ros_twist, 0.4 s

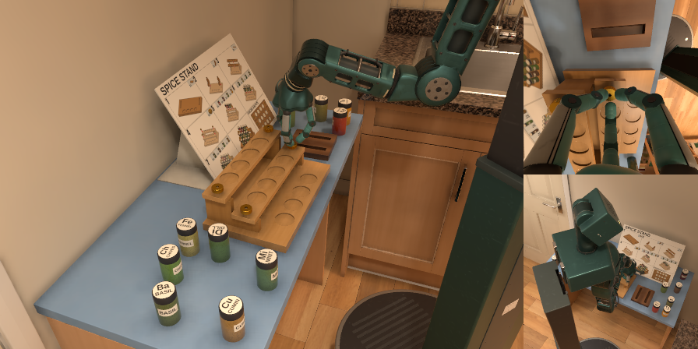R 346 265 97, -1 -1 -100, -99 -13 1, 13, tips 0 -13 153, 14 8 152, -13 8 152. Base. Camera -496 797 680, 73 -38 -57, -48 -88 -3

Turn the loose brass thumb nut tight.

twist: {linear: {x: -0.001, y: 0.002, z: -0.023}, angular: {x: 0.00, y: 0.00, z: 0.06}}
gripper: {position: 0.013}
thumb: {thumb_x: 0.000, thumb_y: 0.000, thumb_z: 0.000}
index: {index_x: 0.000, index_y: 0.000, index_z: 0.000}
middle: {middle_x: 0.000, middle_y: 0.000, middle_z: 0.000}
cmd_vel: {linear: {x: 0.000, y: 0.000}, angular: {z: 0.000}}
